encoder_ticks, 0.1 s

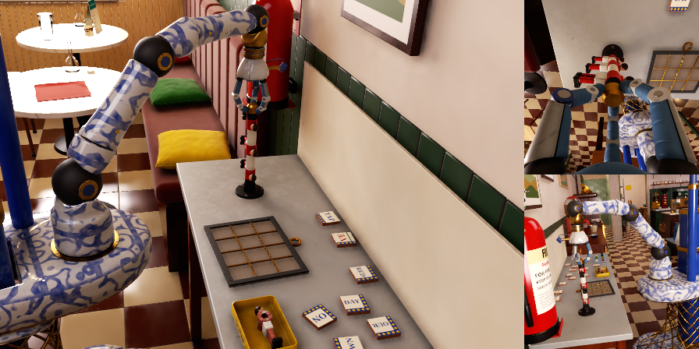R joints -13 35 1 53 0 93 146, 586 133 278, 0 1 -100, -66 -75 0, 24, tips 0 -19 145, 20 9 145, -15 12 145. Torso joints 422. Base. Camera -140 -1165 841, 45 76 -46, 87 -49 4
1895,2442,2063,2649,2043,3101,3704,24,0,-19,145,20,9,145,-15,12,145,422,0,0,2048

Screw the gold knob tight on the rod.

1896,2445,2062,2641,2043,3104,3704,11,0,-20,145,20,8,145,-14,12,145,422,0,0,2048
